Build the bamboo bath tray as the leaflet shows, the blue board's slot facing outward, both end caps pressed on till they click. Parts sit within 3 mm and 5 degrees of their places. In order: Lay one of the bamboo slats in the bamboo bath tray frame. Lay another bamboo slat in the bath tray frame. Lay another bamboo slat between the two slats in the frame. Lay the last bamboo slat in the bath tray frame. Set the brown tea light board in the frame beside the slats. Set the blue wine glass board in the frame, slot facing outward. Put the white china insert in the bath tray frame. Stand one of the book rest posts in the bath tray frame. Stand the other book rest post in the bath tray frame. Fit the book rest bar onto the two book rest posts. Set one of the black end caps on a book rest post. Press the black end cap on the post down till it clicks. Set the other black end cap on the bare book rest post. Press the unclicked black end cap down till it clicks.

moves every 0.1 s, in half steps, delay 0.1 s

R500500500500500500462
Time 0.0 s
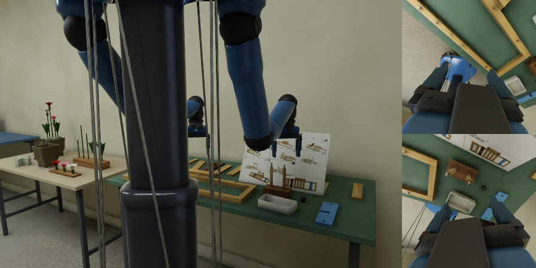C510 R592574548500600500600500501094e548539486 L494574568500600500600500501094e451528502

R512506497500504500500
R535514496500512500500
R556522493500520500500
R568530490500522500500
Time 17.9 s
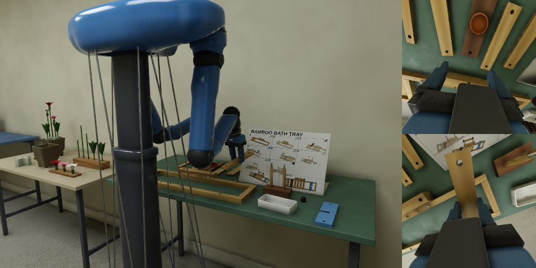C510 R540587578514598512569499428039e498560506 L505596653500600500589500455094e444555604

R401540523493484510500
R402540524493484510500
R403540522493484510500
R406540522492484507500
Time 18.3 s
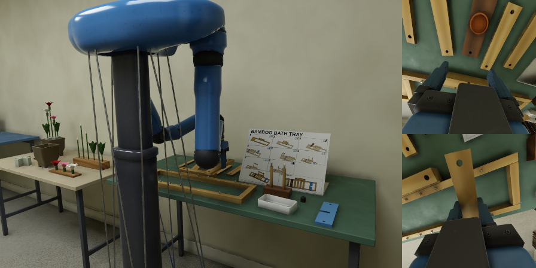C510 R519595583507600507577499437039e505560503 L505596653500600500589500455094e444555604

R410540522492484507500
R426538518494486508500
R445532515495490506500
R471518508
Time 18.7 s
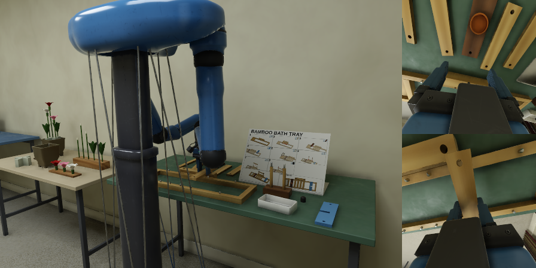C510 R500604588502600502584499446039e510561509 L505596653500600500589500455094e444555604

R492504503499498502500
hold
R500500500
R499502502
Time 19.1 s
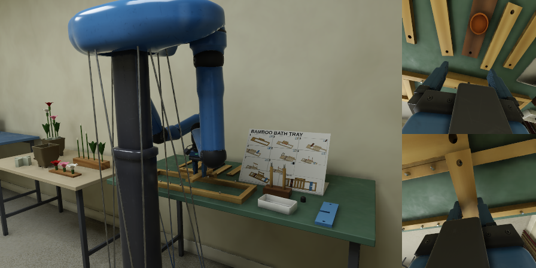C510 R496607589500600500586500448039e510561511 L505596653500600500589500455094e444555604

R499514502499500502500
R498528504
R499530502
R500524500
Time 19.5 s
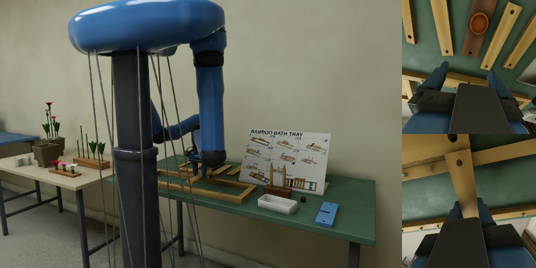C510 R496610589500600500586500448039e510561511 L505596653500600500589500455094e444555604

R500522500
R500518500
R500510500
hold
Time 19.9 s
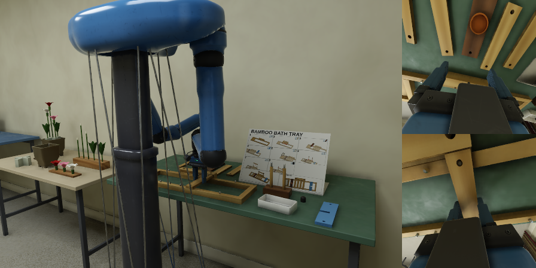C510 R496615589500600500586500448039e510561511 L505596653500600500589500455094e444555604

hold
R501502498500500500517 L500500500500500500462
hold
hold
hold
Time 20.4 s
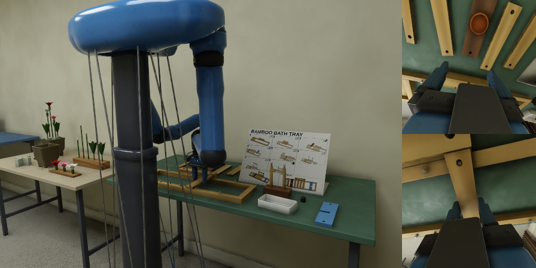C510 R496616589500600500586500448051e510561511 L505596653500600500589500455089e444555604

hold
hold
hold
hold
R500488500 L513506502
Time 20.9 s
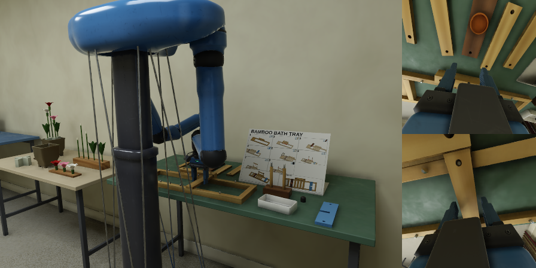C510 R496616589500600500586500448056e510561511 L505596653500600500589500455056e444555604

R500468500 L534516504500504500500
R512458499500498500500 L554524508500506500500
R529460497500496500500 L567530509500506500500
R550468494500494500500 L569532510500506500500
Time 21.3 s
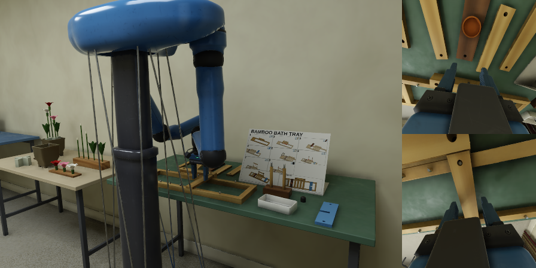C510 R497610589500600500586500449056e510561511 L512600654500600500588500453056e449553606

R572472492500494500500 L565532509500506500500
R584476489500494500500 L555530508501506498500
R590482490500494500500 L543526504
R590488490499492497500 L526518502501502498500
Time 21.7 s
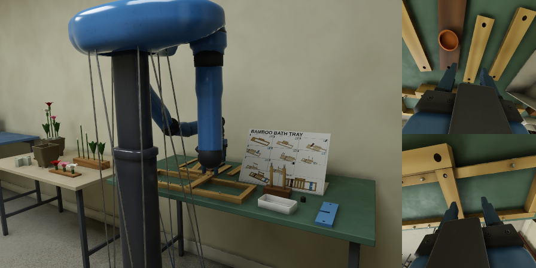C510 R512604587499600500588501453056e507561509 L526607656499600499586500449056e460546611

R586490490499492497500
R573494493
R557502493501496498500
R539506495 L500500500
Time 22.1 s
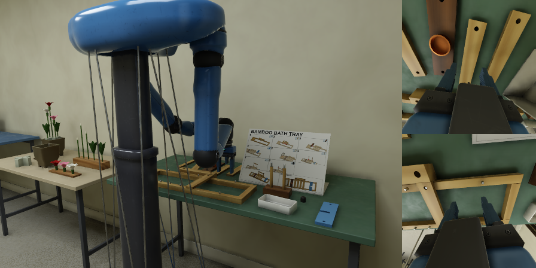C510 R530601585499600500590501457056e503561512 L529609656500600500585500448056e462544612

R517504497499498497500
R504500500
hold
hold
